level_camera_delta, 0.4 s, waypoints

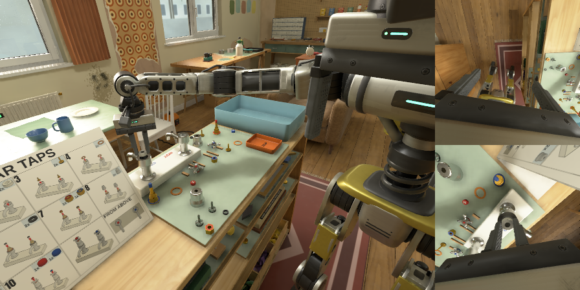R -252 360 609, 0 100 0, -95 0 -32, 24. L 151 123 202, 0 100 0, -63 0 78, 110. Base. Camera 513, -2 50 87, 100 4 0

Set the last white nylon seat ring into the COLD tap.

R501510501500500500494 B500500500
